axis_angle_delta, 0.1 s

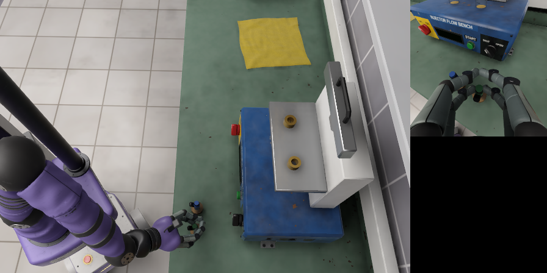R 355 366 92, 12 79 -60, 99 -15 0, 0, tips 18 -5 146, 18 8 146, -18 14 147, -18 -13 146. Camera 530 273 1077, -36 25 -90, 58 81 0

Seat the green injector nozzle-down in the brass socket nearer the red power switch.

position: -0.2 0.3 3.2; rotation: 0.75 -0.51 0.43 0.1; thumb: 0.0 0.3 -0.1; index: 0.0 -0.4 -0.1; middle: 0.0 -0.4 -0.2; ring: 0.0 0.5 -0.2
